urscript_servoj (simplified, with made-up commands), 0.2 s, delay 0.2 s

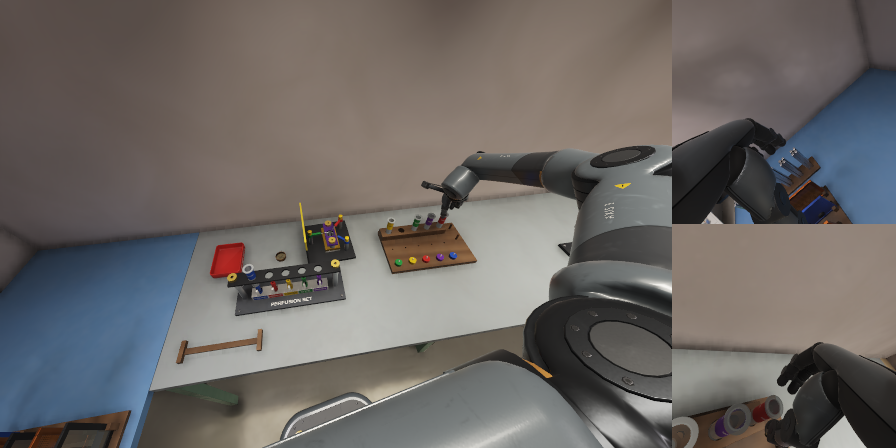R joints 68 78 -103 61 -110 40 -107, 582 -593 131, -4 -7 -100, 59 -81 3, 43, tips 16 17 123, 26 76 124, 6 77 125, -13 40 67. L joints 35 142 -62 111 -91 52 -101, 347 602 356, 0 1 -100, -23 -97 -1, 96, tips 17 13 122, 29 -106 123, 6 -107 125, -18 -107 121. Torso joints 727. Base. Head -17 48. Camera 126 -24 720, 64 -20 -74, -30 -95 0
right: servoj([1.1873, 1.3593, -1.7940, 1.0657, -1.9204, 0.6967, -1.8627])
right: rq_move(140)
right: set_thumb([0.016, 0.017, 0.123])
right: set_index([0.026, 0.076, 0.124])
right: set_middle([0.006, 0.077, 0.125])
right: set_ring([-0.013, 0.040, 0.067])
left: servoj([0.6122, 2.4738, -1.0838, 1.9451, -1.5953, 0.9053, -1.7572])
left: rq_move(0)
left: set_thumb([0.017, 0.013, 0.122])
left: set_index([0.029, -0.106, 0.123])
left: set_middle([0.006, -0.107, 0.125])
left: set_ring([-0.018, -0.107, 0.121])
set_torso([0.727])
set_base([0.000, 0.000, 0.0000])
set_head([-0.3016, 0.8341])

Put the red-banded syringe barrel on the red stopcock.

right: servoj([1.1545, 1.3183, -1.7941, 1.0216, -1.9239, 0.6697, -1.8477])
right: rq_move(138)
right: set_middle([0.006, 0.077, 0.124])
